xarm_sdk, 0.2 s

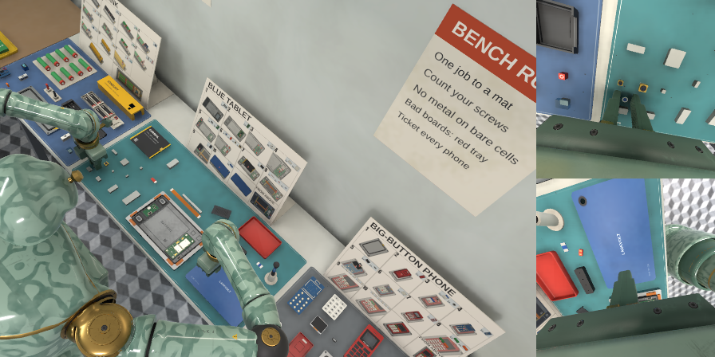R 405 -219 86, 0 0 -100, -100 1 0, 0. L 385 337 13, -1 0 -100, -1 -100 0, 20. Base. Camera 57 -499 1282, 48 27 -84, 68 -72 15
right.set_servo_cartesian([405.0, -218.6, 86.5, -180.0, 0.0, -90.7])
right.set_gripper_position(0)
left.set_servo_cartesian([384.6, 337.4, 13.2, 179.9, 0.3, -0.5])
left.set_gripper_position(151)
base.move(0.0, 0.0, 0.0)

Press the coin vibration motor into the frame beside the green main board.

right.set_servo_cartesian([405.2, -218.8, 86.4, -180.0, 0.0, -90.7])
left.set_servo_cartesian([380.9, 338.1, 12.7, 179.9, 0.4, -0.4])
base.move(0.0, -0.1, 0.0)
